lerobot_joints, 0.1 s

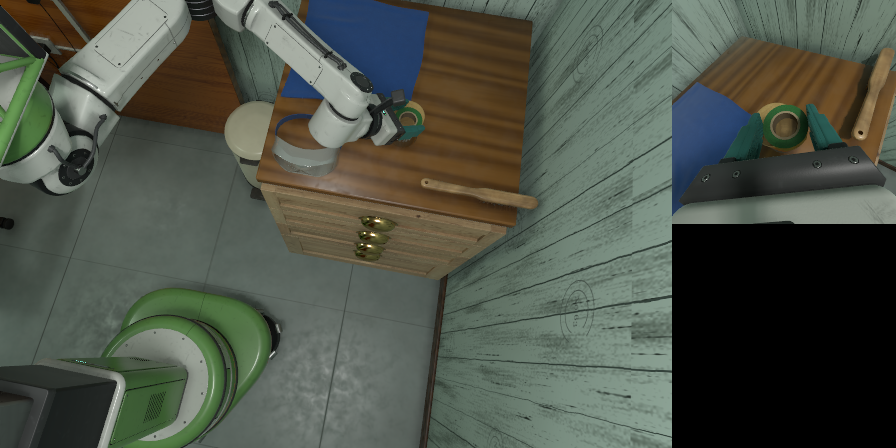R joints 18 94 100 103 -36 -66 94, 624 -567 123, 50 -65 -58, -79 -61 -1, 61. Torso joints 440. Camera 119 -500 987, 27 5 -96, 19 -98 0
{"j1.pos": 18.4, "j2.pos": 94.1, "j3.pos": 100.2, "j4.pos": 102.5, "j5.pos": -35.8, "j6.pos": -65.8, "j7.pos": 94.1, "grip.pos": 64, "t1.pos": 440.2}

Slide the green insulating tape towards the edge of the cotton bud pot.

{"j1.pos": 18.4, "j2.pos": 94.1, "j3.pos": 100.2, "j4.pos": 102.5, "j5.pos": -35.8, "j6.pos": -65.8, "j7.pos": 94.2, "grip.pos": 100, "t1.pos": 440.2}
